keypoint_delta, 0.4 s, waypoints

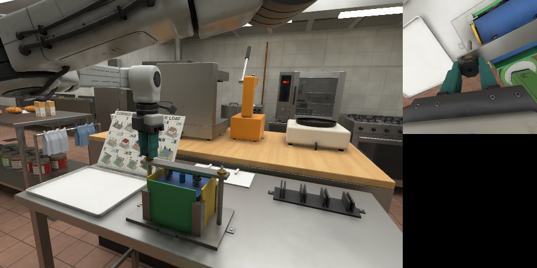R -160 204 623, 0 100 0, 77 0 -63, 35. Base. Camera 400, 1 22 98, 100 -3 0

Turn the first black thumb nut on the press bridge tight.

R500500500528499481472500520 B500501500
